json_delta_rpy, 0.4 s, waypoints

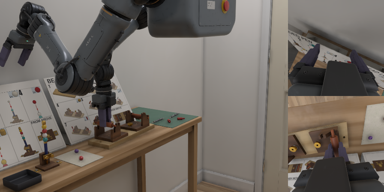R 364 59 87, 0 0 -100, -7 100 0, 18. L 614 291 344, 48 21 -85, 26 -96 -8, 94. Base. Camera -584 1007 464, 61 -77 -20, -79 -61 -2

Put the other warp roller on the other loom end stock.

{"right": {"position": {"x": 0.0, "y": 0.0, "z": -18.0}, "rotation": {"roll": 0.1, "pitch": -0.1, "yaw": 0.0}, "grip": 0.00}, "left": {"position": {"x": 0.2, "y": 0.4, "z": 0.4}}, "base": {"forward": -0.3, "left": 0.5, "turn_left": 0.0}}
